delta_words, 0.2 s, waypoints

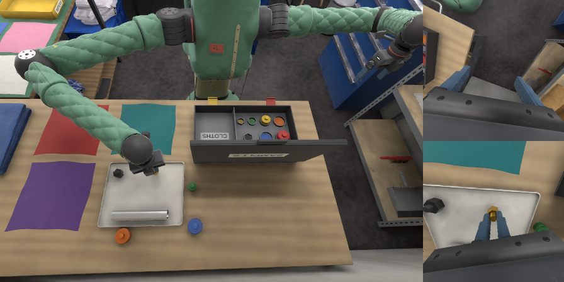R -193 760 224, 0 100 0, 95 0 32, 15. L 659 591 567, 0 100 0, 98 0 22, 100. Base. Camera 825, 4 91 42, 100 -4 0

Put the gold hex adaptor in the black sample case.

R up 30 away 34 cw 1 close 6 L away 1 B500500500
